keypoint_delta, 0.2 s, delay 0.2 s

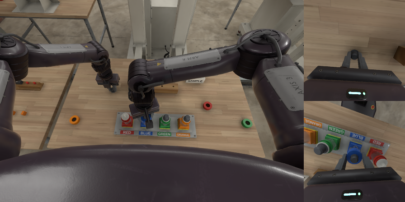R -29 583 228, 0 100 0, -95 0 -33, 46. L -232 676 439, 0 100 0, 100 0 -4, 21. Base. Head 2 62. Camera 694, 0 88 47, 100 0 0

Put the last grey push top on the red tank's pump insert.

R500500501514501503486501492 L500500500479500501521500499 B500500500
